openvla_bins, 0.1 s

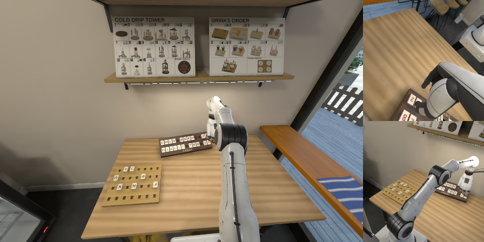R 242 129 979, -9 52 85, 21 84 -49, 27, tips 21 32 177, 22 100 178, 9 62 101, -14 58 87, -31 56 80. Base. Camera 805, 0 -82 -57

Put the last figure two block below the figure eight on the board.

129 124 111 128 128 128 51 128 128 128 127 128 128 128 128 128 128 128 128 128 128 128 128 128 128
